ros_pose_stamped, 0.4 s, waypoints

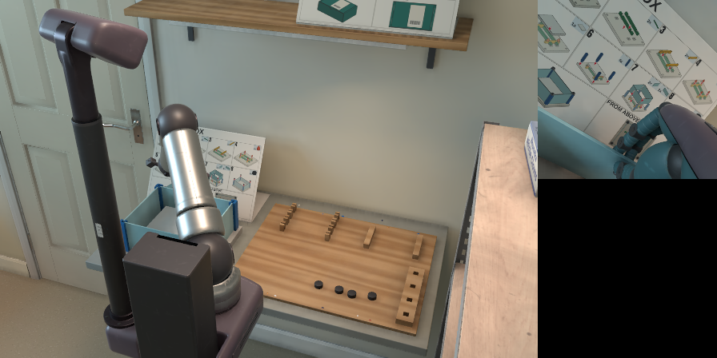R 624 333 130, 10 -2 -99, 99 -8 10, 2, tips 15 37 124, 25 52 126, 7 54 126, -10 43 56, -22 42 51. Base. Camera -816 -474 1202, 80 30 -53, 35 -94 -1
pose: {position: {x: 0.6237, y: 0.3326, z: 0.1297}, orientation: {x: 0.735, y: 0.676, z: 0.030, w: 0.040}}
gripper: {position: 0.0015}
thumb: {thumb_x: 0.0151, thumb_y: 0.0366, thumb_z: 0.1245}
index: {index_x: 0.0248, index_y: 0.0523, index_z: 0.1260}
middle: {middle_x: 0.0069, middle_y: 0.0538, middle_z: 0.1256}
ring: {ring_x: -0.0104, ring_y: 0.0425, ring_z: 0.0557}
little: {little_x: -0.0221, little_y: 0.0420, little_z: 0.0507}
base: {forward: 0.0000, left: 0.0000, turn_left: 0.000}

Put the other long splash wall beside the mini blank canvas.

pose: {position: {x: 0.6234, y: 0.3326, z: 0.1290}, orientation: {x: 0.735, y: 0.676, z: 0.030, w: 0.040}}
gripper: {position: 0.0179}
thumb: {thumb_x: 0.0152, thumb_y: 0.0309, thumb_z: 0.1244}
index: {index_x: 0.0237, index_y: 0.0628, index_z: 0.1257}
middle: {middle_x: 0.0067, middle_y: 0.0622, middle_z: 0.1253}
ring: {ring_x: -0.0104, ring_y: 0.0403, ring_z: 0.0620}
little: {little_x: -0.0222, little_y: 0.0408, little_z: 0.0548}
